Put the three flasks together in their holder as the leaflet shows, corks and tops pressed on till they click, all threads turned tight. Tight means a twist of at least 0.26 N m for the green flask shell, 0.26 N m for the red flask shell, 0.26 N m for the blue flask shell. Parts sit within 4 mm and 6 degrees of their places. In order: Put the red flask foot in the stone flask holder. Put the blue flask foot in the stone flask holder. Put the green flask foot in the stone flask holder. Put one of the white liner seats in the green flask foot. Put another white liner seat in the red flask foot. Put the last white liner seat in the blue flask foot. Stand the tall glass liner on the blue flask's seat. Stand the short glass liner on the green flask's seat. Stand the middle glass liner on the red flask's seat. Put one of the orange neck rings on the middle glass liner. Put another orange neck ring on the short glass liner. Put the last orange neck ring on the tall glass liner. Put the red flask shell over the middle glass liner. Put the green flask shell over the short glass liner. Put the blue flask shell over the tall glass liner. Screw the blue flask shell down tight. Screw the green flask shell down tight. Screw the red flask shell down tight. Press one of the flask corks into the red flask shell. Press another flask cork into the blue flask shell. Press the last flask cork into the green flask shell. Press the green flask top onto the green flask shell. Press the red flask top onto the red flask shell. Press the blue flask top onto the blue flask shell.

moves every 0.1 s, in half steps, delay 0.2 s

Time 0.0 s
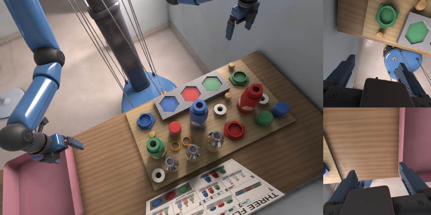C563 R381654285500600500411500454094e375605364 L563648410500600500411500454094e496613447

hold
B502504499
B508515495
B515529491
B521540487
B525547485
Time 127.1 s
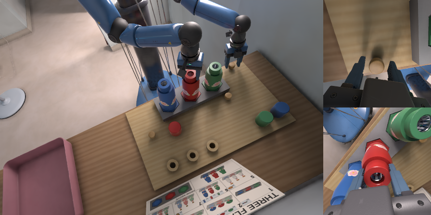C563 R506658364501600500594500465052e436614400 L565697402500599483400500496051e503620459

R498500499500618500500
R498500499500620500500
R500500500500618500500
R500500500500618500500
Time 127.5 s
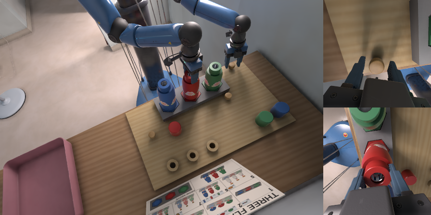C563 R506658363500600500542500409052e436614400 L565697402500599483400500496051e503620459

R500500500500618500500
R500500500500620500500
R500500500500620500500
R497500500500618500500
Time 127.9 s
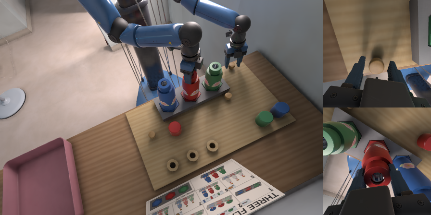C563 R506658363500600500446500416052e436614400 L565697402500599483400500496051e503620459

R497500500500618500500
R500500500500618500500
R500500500500618500500
R500500500500618500500
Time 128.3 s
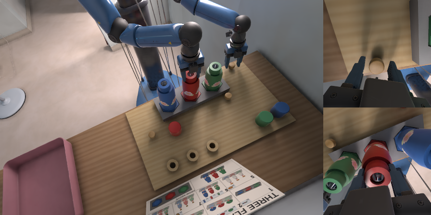C563 R506658364500600500400500490052e436614400 L565697402500599483400500496051e503620459

R498500499500618500500
R500500500500620500500
R499500502500620500500
R499500502500618500500
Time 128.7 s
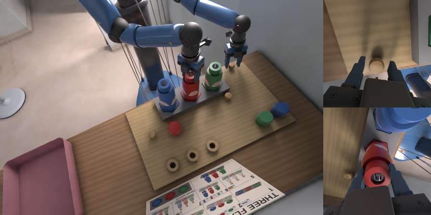C563 R506658363500600500423500563052e436614400 L565697402500599483400500496051e503620459

R500500500500610500500
R500500500500578500500
R500500500500542500500
hold
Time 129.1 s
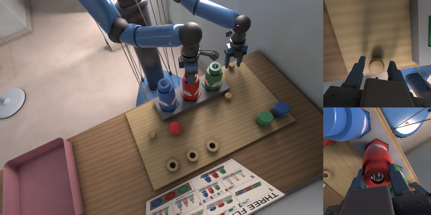C563 R506658364500600500501500600052e436614400 L565697402500599483400500496051e503620459

R498500499500504500500
hold
hold
hold
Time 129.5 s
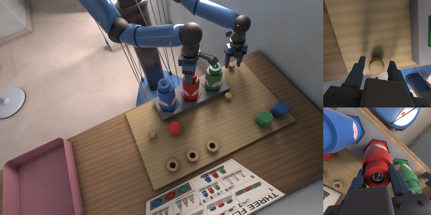C563 R506659364500600500529500596052e436614400 L565697402500599483400500496051e503620459

hold
R500500500500500500521
hold
hold
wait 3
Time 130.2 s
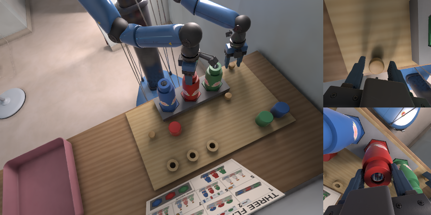C563 R506659363500600500529500596060e436614400 L565697402500599483400500496051e503620459

R499498502500474500500
R499498502500426500500
R500500500500392500500
R500500500500382500500
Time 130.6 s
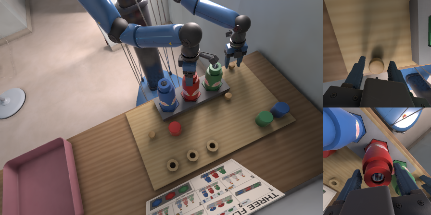C563 R506658364500600500514500599073e436614400 L565697402500599483400500496051e503620459

R500498500500382500500
R500498500500382500500
R500500500500382500500
R500500500500382500500
